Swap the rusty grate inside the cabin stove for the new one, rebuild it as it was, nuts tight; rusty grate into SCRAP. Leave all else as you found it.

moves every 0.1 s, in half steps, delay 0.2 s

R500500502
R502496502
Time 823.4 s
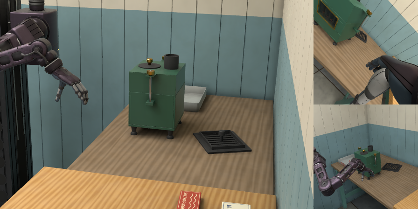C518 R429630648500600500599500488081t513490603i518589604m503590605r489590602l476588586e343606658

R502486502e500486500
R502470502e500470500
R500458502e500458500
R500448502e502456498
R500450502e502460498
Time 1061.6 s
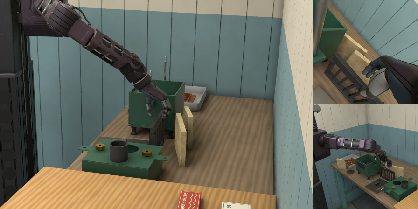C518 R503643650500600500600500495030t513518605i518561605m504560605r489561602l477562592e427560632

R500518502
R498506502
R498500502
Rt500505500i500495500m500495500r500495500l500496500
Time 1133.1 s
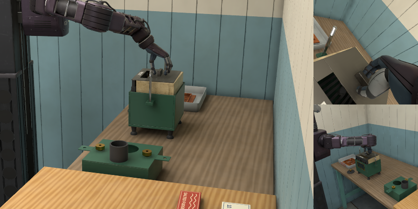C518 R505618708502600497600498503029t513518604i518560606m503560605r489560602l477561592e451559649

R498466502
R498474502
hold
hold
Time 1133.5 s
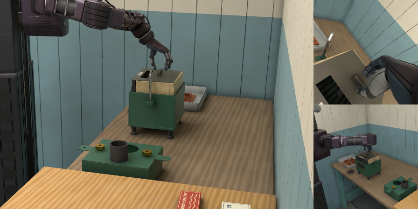C518 R505613708502600497600498503029t513519604i518560606m503560605r489560602l477562592e451557648

hold
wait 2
R500500504
hold
hold
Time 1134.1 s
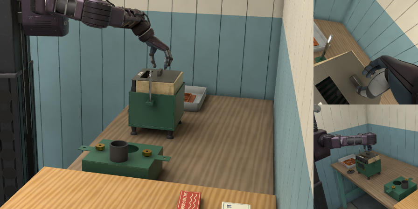C518 R505611708502600497600498503029t513519604i518560606m503560605r489560602l477562592e451556648

hold
R497492488502506502500t500494500i500506500m500506500r500506500l500507500
R492486471502512502500t500482500i500518500m500518500r500517501l500517498
R484492449504522502500t500472499i500525499m500528500r500528500l499524494
R477504430506532504500i500520499m500523500r500523500l500518494e457494461
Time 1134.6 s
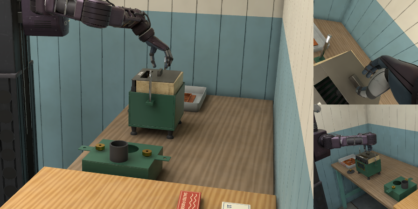C518 R505611707501600498600499500035t513516604i518563606m503563605r489564602l477566592e451556648

R476512416506538504500i500512498l500510495
R477512414506538504500
R476514416506538504500
R476514416506538504500
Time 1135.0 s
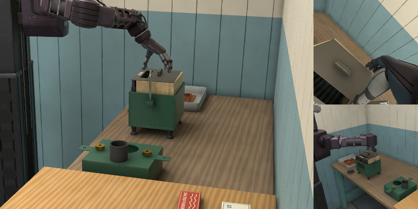C518 R501612692499600502598501478081t512490603i518588604m503589605r489590602l477587586e443555641

R476512416506538504500
R474512416506538504500
R475514414506540504500
R477514414506540504500
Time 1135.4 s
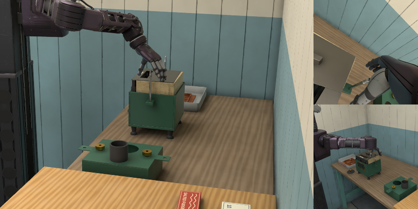C518 R496614675497600507588506454081t512490603i518589604m503590605r489590602l477586587e432556634

R477514414508538505500e455494482
R476514416508538505500e457492485
R476514416506538504500
R476516416506538506500
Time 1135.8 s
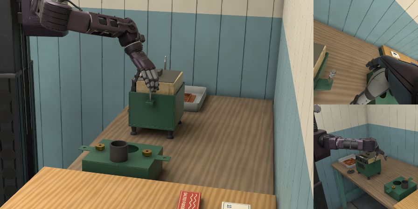C518 R491617657497599514572512432081t512490603i518589604m503590605r489590602l477586587e422556630

R476518416506538504500
R477518414506538504500
R476518416506538504500
R477518414506538504500
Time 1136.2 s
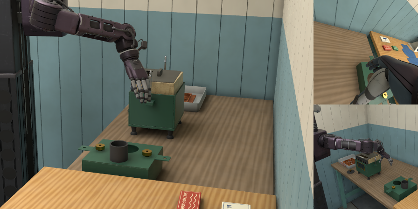C518 R487621640498598519551518416081t512490603i518589604m503590605r489590602l477586587e415556627

R476518416506538504500
R476518416506538504500
R476520416506538504500
R476520418504538504500
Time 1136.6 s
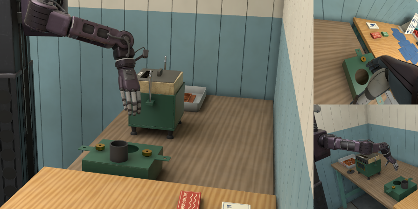C518 R482625622500597525526524406081t512490603i518589604m503590605r489590602l477586587e411556626

R476520418504538504500
R476518418506538506500
R476518418506536504500
R480518426506534504500
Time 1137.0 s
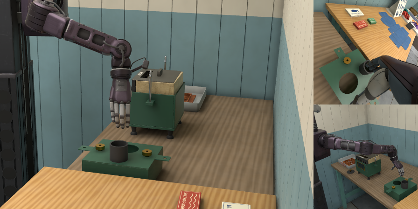C518 R478629607504596528502528404081t512490603i518589604m503590605r489590602l477586587e412557627

R482518442502528504500e535508511
R489518465500518502500
R495510484500508500500
R496504496
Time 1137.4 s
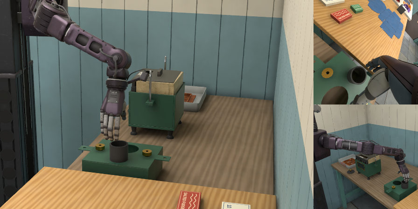C518 R474634591507595531477531408081t512490603i518589604m503590605r489590602l477586587e418559628

hold
hold
R502512504
R504528504
R502538504
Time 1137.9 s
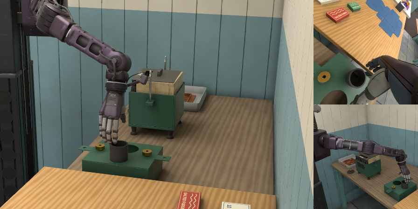C518 R473635589508595531475532408081t512490603i518589604m503590605r489590602l477586587e420560629

R502538504
R500536502
R500534502
R498530502
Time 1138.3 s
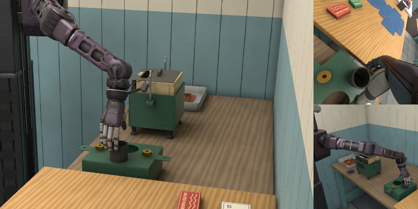C518 R474641589508595531475532408081t512490603i518589604m503590605r489590602l477586587e423563631

R498526504
R498516502
hold
hold
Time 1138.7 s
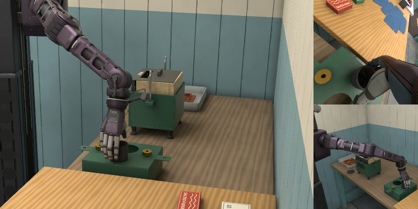C518 R474648589508595531475532408081t512490603i518589604m503590605r489590602l477586587e426567633

hold
hold
hold
R500496502
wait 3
